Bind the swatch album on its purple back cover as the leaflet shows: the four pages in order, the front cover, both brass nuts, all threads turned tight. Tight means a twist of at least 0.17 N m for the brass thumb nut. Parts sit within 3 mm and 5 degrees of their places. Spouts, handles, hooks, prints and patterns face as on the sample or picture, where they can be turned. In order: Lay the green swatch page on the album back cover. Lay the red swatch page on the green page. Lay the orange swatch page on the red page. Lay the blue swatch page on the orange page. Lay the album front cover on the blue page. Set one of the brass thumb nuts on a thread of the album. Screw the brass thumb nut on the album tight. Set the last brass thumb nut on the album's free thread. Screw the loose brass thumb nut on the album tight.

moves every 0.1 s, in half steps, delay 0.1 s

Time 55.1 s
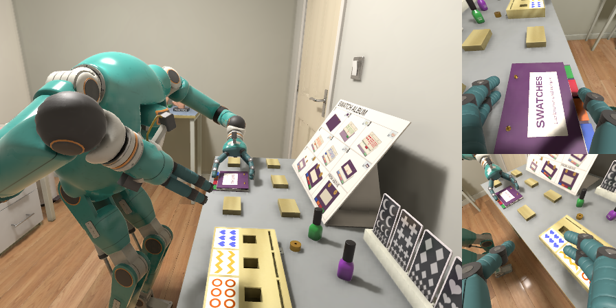C518 R480554366545563563577509436066t500458645i512541647m488541647e393551360 L503589470496557418401508510112t500565645i512437647m488436646e487560590

R530510527481532547500t500511500i500488500m500488500 L498456513499500496500t500485500i500511499m500512500
R533512530477536551500t500504499i500497499m500497499 L498456527496502490500t500487500i500511499m500512500
R531512531475540550500t500516497i500490498m500490498 L495466545492502486500i500505500m500505500
R531512531474546548500t500504500i500497500m500497500 L493476561488502481500t500499500
R531514531473548544500t500510498i500491498m500491498 L492482568488504478500t500500502i500508501m500507501
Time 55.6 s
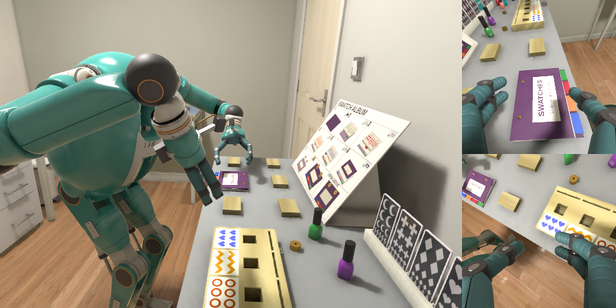C518 R487558374526589537544523413039t500472644i512528646m488528646e401535356 L503578477501554416402517510088t500552645i512446646m488447646e486554597

R534514531469546540500t500498502i500501501m500501501e582462509 L490486566488504478500t500504500i500504500m500504500
R533514530469542534500t500497501i500501501m500501501e580456513 L494488555489504483500t500498500i500503500
R529510525471540527500i500503501m500503501e572458516 L495490545492502486500t500487499i500508500m500508500
R519508518477534519500e553468513 L497494530493502490500t500497500i500499500m500499500
R509506510485526511500e534478510 L496496517495502494500i500498500m500498500
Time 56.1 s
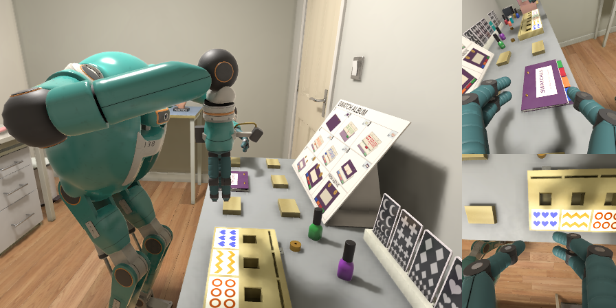C518 R494562380505600507503507400038t500472645i512527647m488527647e422523358 L501574492507546411407534510080t500549646i512452647m488452647e474542614

R504504504494516505500e515488505 L500498508t500505500
hold
R500502500500500500500
hold
hold
B500497503
